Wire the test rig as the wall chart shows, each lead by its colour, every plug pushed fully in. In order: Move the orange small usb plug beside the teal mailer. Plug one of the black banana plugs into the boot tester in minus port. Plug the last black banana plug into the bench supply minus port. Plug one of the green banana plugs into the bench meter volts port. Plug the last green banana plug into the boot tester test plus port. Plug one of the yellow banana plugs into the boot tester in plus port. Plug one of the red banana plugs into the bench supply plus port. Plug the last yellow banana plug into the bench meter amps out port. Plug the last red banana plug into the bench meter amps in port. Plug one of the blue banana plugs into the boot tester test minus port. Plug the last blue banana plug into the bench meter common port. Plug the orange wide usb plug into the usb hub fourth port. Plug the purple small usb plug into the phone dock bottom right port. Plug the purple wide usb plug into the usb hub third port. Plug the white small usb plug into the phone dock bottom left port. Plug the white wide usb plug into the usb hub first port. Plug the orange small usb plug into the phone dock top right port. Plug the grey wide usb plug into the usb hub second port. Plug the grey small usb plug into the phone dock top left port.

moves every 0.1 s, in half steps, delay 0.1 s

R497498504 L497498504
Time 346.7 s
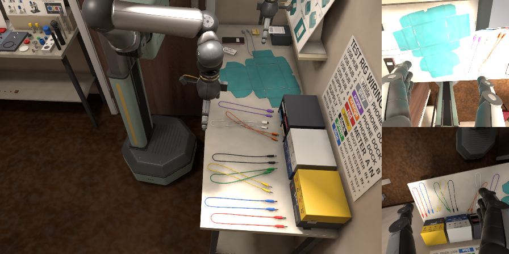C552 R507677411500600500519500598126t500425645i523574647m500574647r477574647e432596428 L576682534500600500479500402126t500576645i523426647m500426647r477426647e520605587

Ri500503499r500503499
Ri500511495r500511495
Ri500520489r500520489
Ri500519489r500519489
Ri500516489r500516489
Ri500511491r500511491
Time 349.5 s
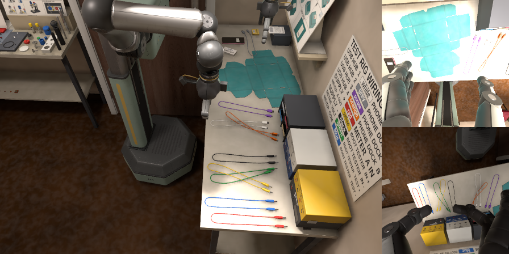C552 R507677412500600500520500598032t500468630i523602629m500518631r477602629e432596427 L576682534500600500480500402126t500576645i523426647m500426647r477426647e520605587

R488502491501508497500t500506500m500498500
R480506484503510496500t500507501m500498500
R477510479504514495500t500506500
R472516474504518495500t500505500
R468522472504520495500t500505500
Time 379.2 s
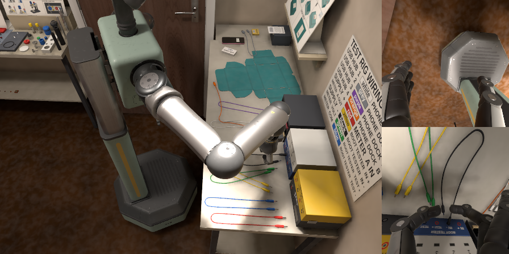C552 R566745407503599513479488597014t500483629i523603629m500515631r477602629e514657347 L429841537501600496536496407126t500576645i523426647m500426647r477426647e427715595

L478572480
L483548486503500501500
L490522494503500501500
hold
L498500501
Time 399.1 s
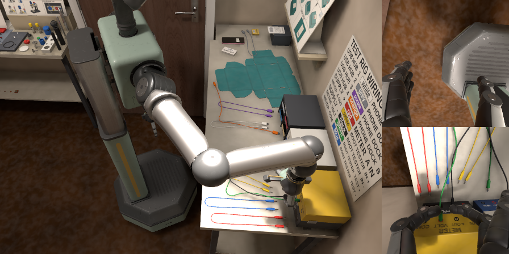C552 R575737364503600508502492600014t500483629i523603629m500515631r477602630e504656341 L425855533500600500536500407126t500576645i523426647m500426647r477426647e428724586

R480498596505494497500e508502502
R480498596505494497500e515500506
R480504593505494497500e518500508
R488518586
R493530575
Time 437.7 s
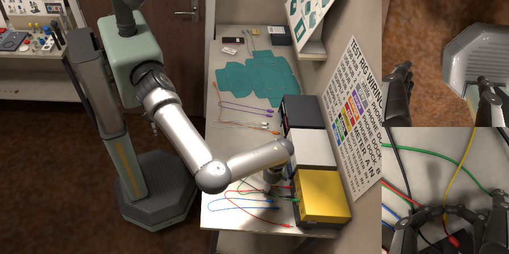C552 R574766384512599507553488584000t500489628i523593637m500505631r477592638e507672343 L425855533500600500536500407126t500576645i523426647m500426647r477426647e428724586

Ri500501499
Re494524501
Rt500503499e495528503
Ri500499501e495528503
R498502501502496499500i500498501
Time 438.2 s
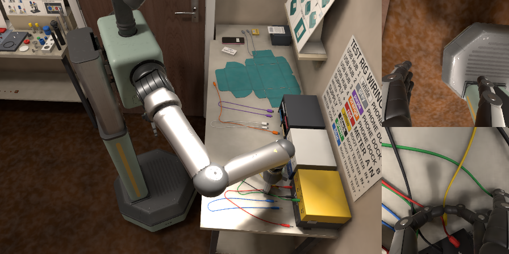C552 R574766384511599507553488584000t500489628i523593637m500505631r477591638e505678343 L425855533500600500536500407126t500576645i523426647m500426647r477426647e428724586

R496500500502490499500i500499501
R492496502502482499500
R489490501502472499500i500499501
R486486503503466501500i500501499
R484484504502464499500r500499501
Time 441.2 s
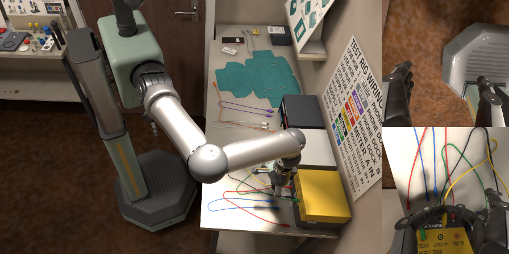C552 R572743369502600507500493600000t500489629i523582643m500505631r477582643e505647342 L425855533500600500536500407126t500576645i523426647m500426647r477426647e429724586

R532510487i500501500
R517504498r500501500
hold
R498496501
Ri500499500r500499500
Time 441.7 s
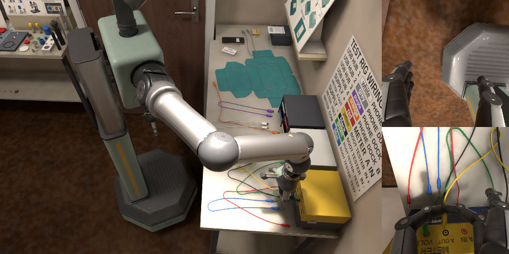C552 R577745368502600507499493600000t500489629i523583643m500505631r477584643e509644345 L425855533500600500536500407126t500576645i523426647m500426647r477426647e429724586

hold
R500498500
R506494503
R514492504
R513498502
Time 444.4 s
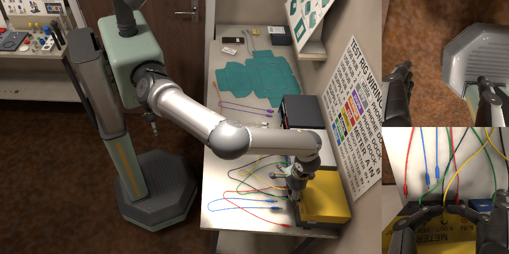C552 R585744368502600507499493600010t500485629i523599632m500513630r477600632e516640351 L425855533500600500536500407126t500576645i523426647m500426647r477426647e429724586

R488482502
R482470501i500504496
R466464492t500500501
R455468477500498500500t500501500
R464482447504494498500t500501500e457522467
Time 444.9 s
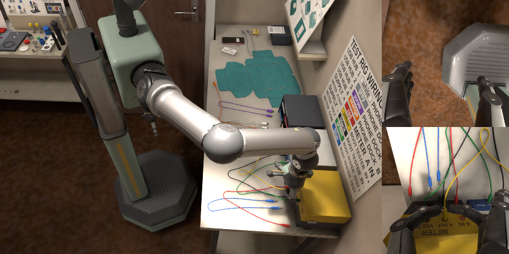C552 R579738366502600507499493600014t500483629i523598633m500515631r477602629e507642344 L425855533500600500536500407126t500576645i523426647m500426647r477426647e429724586

R477496421505492497500i500504496e465506478
R482500414505494497500e474486489
R483498420504494498500e482478496
R487496439502494499500e490486499
R489496460i500504496e495496498
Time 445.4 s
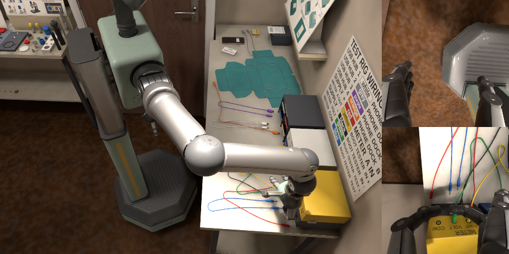C552 R574737346504599512493488599014t500483629i523598633m500515631r477602629e500640341 L425855533500600500536500407126t500576645i523426647m500426647r477426647e429724586

R494498481
hold
hold
Ri500504496
hold
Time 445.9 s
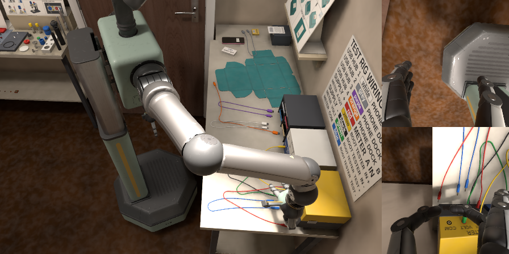C552 R573737342504599512492488599014t500483629i523597634m500515631r477602629e500640341 L425855533500600500536500407126t500576645i523426647m500426647r477426647e429724586

R496500502t500499500
R498518501
R500540500i500504497
R504564498502500499500
R504578500
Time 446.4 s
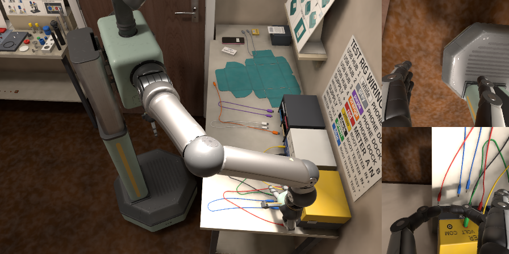C552 R574744342504599512492488599014t500483629i523598633m500515631r477602629e502646340 L425855533500600500536500407126t500576645i523426647m500426647r477426647e429724586

R504576498i500504496
R501562497499502498500e517522506
R499548498i500504497e520498512
R500536500i500503498
R500530500i500503497
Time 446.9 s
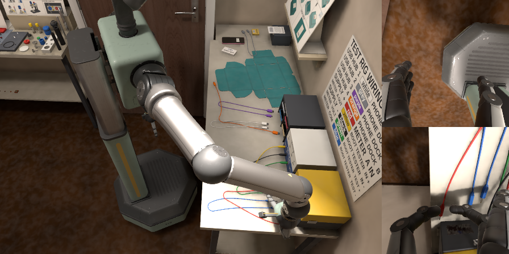C552 R575762341504599513492487599015t500483629i523601631m500515631r477604628e507652343 L425855533500600500536500407126t500576645i523426647m500426647r477426647e429724586

R502526499r500498501
R502514499i500502498
hold
R498500501t500502501i500502498m500497500r500500501
Rt500504501i500502498m500495500
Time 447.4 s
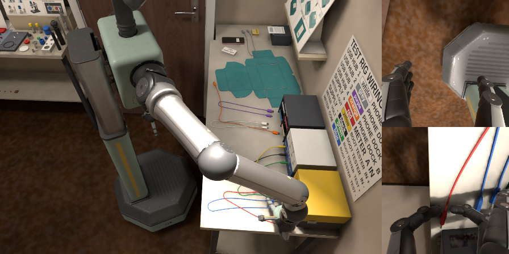C552 R576766341505599513492487599014t500484628i523601631m500515631r477603628e509653344 L425855533500600500536500407126t500576645i523426647m500426647r477426647e429724586

Rm500495500
Rt500503501m500495500
Rt500503501m500495500
Rm500495500
Rt500503501m500495500
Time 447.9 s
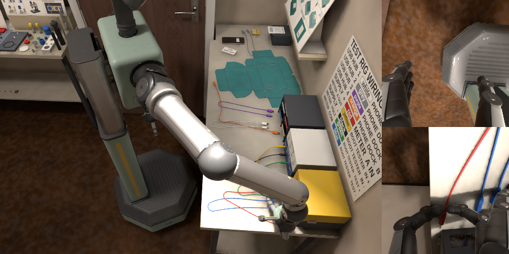C552 R576766341505599513492487599001t500489628i523600631m500508631r477604628e509653344 L425855533500600500536500407126t500576645i523426647m500426647r477426647e429724586

Rt500498501m500495500
Rm500494500
R499500503t500500501m500498498
Rt500503499i500501499m500495496r500497503
Rt500505498i500498502m500493495r500494505
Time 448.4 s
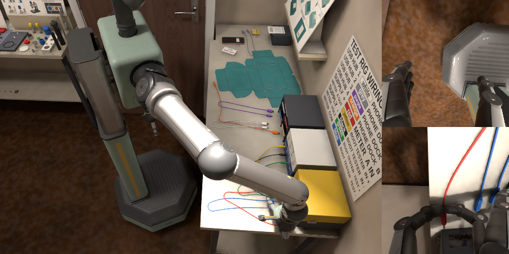C552 R576766341505599513492487599000t500488628i523600632m500505631r477604628e510653344 L425855533500600500536500407126t500576645i523426647m500426647r477426647e429724586

Rt500506498i500495504m500491494
R499500503t500505498i500493506r500494505
Ri500492506r500494505
Rt500503499m500494496r500494505
Ri500496503r500494505
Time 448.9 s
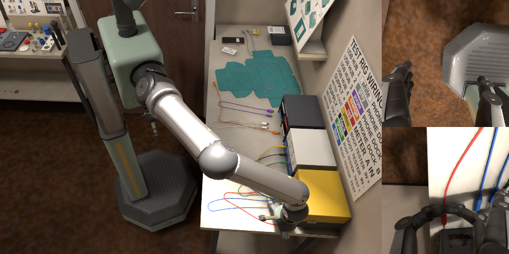C552 R576766342505599514492486599000t500490628i523596635m500505631r477599632e510652344 L425855533500600500536500407126t500576645i523426647m500426647r477426647e429724586

Rr500494505
Ri500498501r500494505
R496496497i500499501r500496503
R496484497r500497502
R496476500
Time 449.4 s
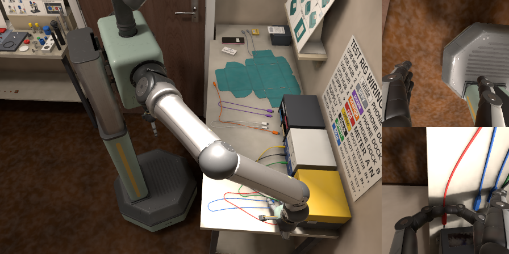C552 R576765342505599514492486599000t500490628i523594636m500505631r477595636e509652344 L425855533500600500536500407126t500576645i523426647m500426647r477426647e429724586

R494470501r500501499
R494474501r500502498
Rt500502499m500495497
hold
Ri500499500
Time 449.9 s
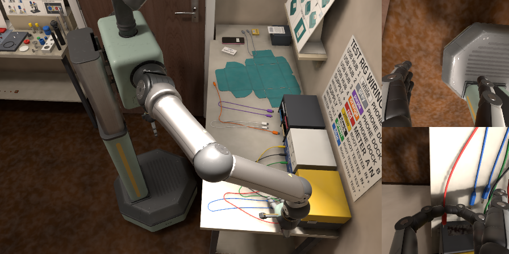C552 R576760341505599513492488599000t500490628i523594636m500505631r477589640e507652342 L425855533500600500536500407126t500576645i523426647m500426647r477426647e428724586

Rt500503499i500499501m500494496r500504497
Ri500499501
R496496502i500497502
R496494502i500499500
Ri500501499r500505496
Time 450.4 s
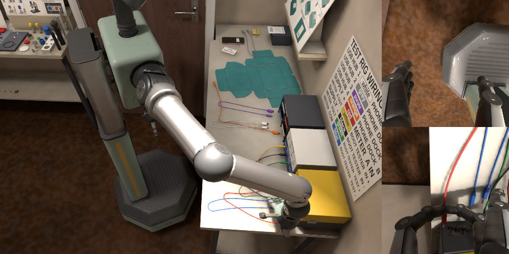C552 R576760341505599513492488599000t500490628i523589640m500505631r477589640e506651342 L425855533500600500536500407126t500576645i523426647m500426647r477426647e428724586

hold
Ri500506496
hold
R496494500r500506496
R490478503i500503498
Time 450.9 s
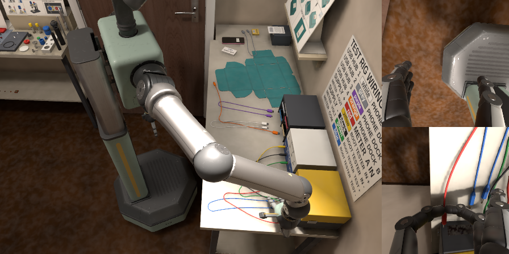C552 R575760341505599513493488599000t500490628i523594637m500505631r477590640e506651342 L425855533500600500536500407126t500576645i523426647m500426647r477426647e428724586

R487458505r500506496
R481438503e480450497
R472426504i500502499r500503498e476424502
R470418516e470426503
R473422533
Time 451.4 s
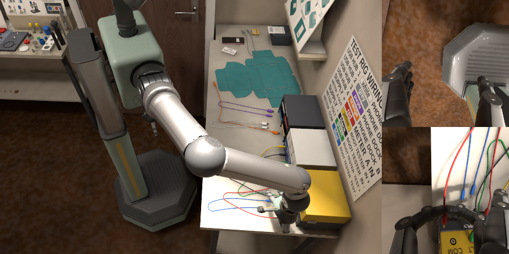C552 R570744343505599512492488599000t500490628i523595636m500505631r477596635e499638341 L425855533500600500536500407126t500576645i523426647m500426647r477426647e428724586

R484446562499504503500
R498476588496506505500i500499501
R506494602495506503500
R505500605496506502500e531514510
R505500591497506504500r500499500
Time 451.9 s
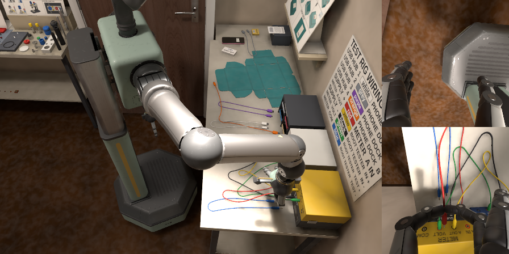C552 R570737366503600509498491600000t500490628i523595636m500505631r477595636e501635343 L425855533500600500536500407126t500576645i523426647m500426647r477426647e429724586

R507502576497506504500
R516512553498504501500i500499501r500499501
R524524528i500498501r500501499
R528528510i500498502
R524528503i500498501r500501499
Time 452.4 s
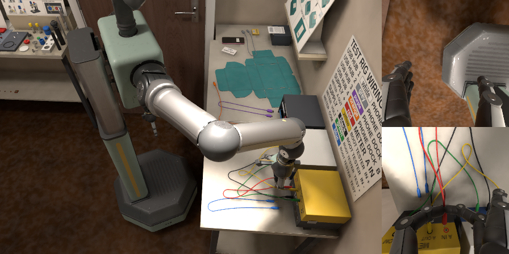C552 R575742378502600507501493600000t500490628i523592637m500505631r477590639e511636349 L425855533500600500536500407126t500576645i523426647m500426647r477426647e429724586

R516518500i500496502
Ri500496502
Ri500495503r500503498
Ri500494503
hold
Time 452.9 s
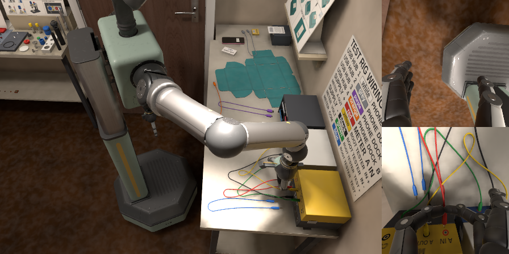C552 R577745378502600507500493600000t500490628i523586641m500505631r477589640e514637351 L425855533500600500536500407126t500576645i523426647m500426647r477426647e429724586

R504494500
R513488502
R515492503
R512500500
R509502500
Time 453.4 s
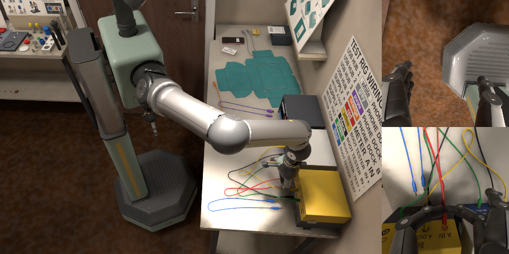C552 R581744379502600507500493600000t500490628i523583642m500505631r477590639e516636353 L425855533500600500536500407126t500576645i523426647m500426647r477426647e429724586

R509502500
R509500500
R512496498
R517494498499500498500t500504498i500498501m500492495r500501500
R521496500i500497502m500491494
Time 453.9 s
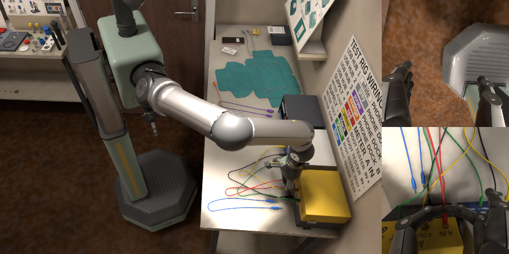C552 R583745378502600507501493600000t500490629i523583642m500505631r477590639e519635355 L425855533500600500536500407126t500576645i523426647m500426647r477426647e429724586

R523496501t500505497i500496502m500490494r500499500
R525494500m500490493r500497502
R525492500t500506497m500489493r500495503
Rt500507496m500488492
hold
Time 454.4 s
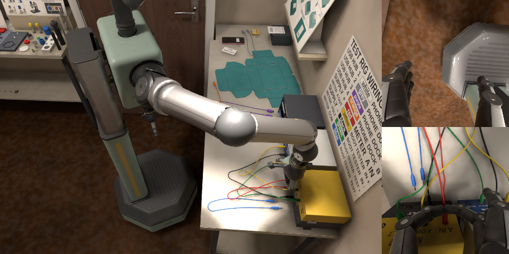C552 R585745378501600507501493600000t500490629i523579644m500505631r477585642e521635357 L425855533500600500536500407126t500576645i523426647m500426647r477426647e429724586

Rr500498501
Ri500499501m500487492r500497501
R513494499
R507494501r500498501
R503494501t500505496i500503498m500490493r500502499
R500494500t500500498i500513493m500499496r500511493
R500494500t500495500i500518489m500508499r500518487
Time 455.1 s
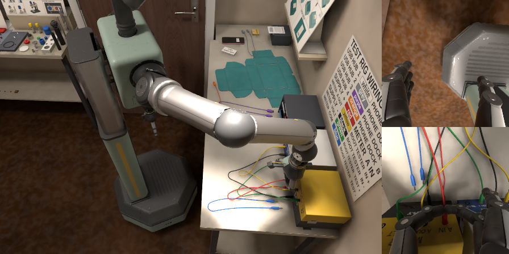C552 R585745378502600507500493600000t500490629i523580644m500505631r477583643e520635356 L425855533500600500536500407126t500576645i523426647m500426647r477426647e429724586

R498494501t500494500i500517489m500509499r500518487
Rt500494501i500513490m500509501
R494498501t500497500m500505500r500504497
R489486501m500502500r500501499
R482470501
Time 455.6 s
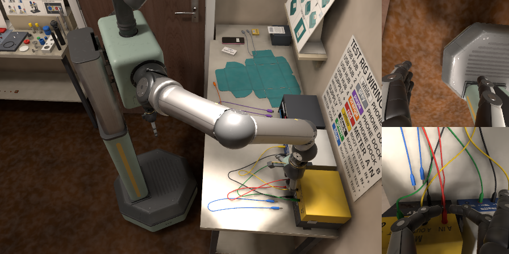C552 R585744378502600507500493600013t500484629i523601630m500515630r477602629e518635355 L425855533500600500536500407126t500576645i523426647m500426647r477426647e429724586

R463462495502502499500
R441468484502504499500
R439480476502506499500e436540442
R451492472504506498500e444540453
R460498474504504498500e455510472
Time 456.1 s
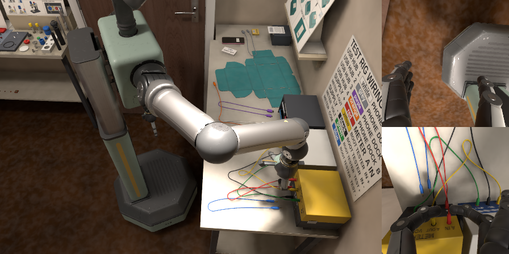C552 R573737374504600509504491600014t500484628i523602629m500515630r477602629e503641342 L425855533500600500536500407126t500576645i523426647m500426647r477426647e429724586

R463498475502504499500e461476487
R462498473502506499500e465464494
R461498471504508498500
R471498480
R486498492
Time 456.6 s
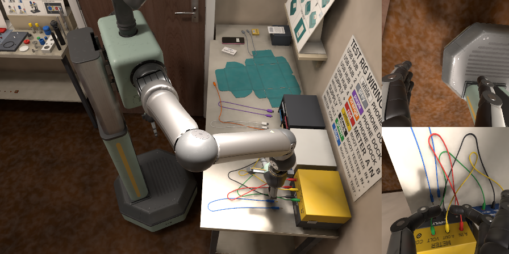C552 R563737366507599511509488599014t500484628i523602629m500515630r477602629e493633340 L425855533500600500536500407126t500576645i523426647m500426647r477426647e429724586

R497498499
hold
Rt500501500
R498510501t500504500m500497500
R500530500t500505500m500495500
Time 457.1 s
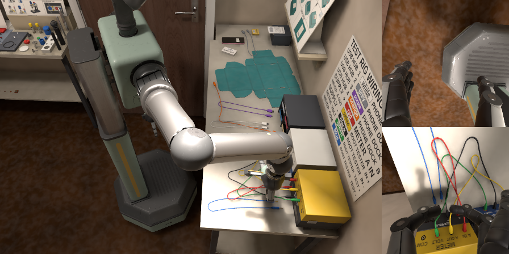C552 R563737366507599511509488599013t500484628i523602629m500515630r477602629e493634340 L425855533500600500536500407126t500576645i523426647m500426647r477426647e429724586

R504550500
R504564500t500504500m500495500
R506568499m500495500
R505568502t500503500m500495500
R503560501t500504500m500495500
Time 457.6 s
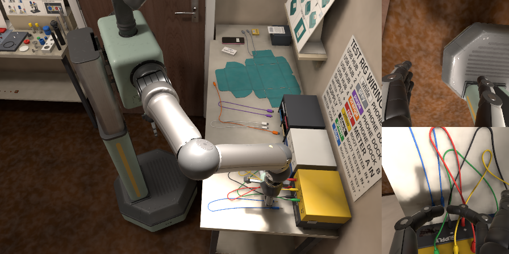C552 R565753365506599512509488599001t500489629i523602629m500508630r477602629e498647339 L425855533500600500536500407126t500576645i523426647m500426647r477426647e429724586

R499552498t500501500m500499500
R497534499t500495500m500506500
R497516499t500493500m500509500
R497506499
Rt500496500m500504500
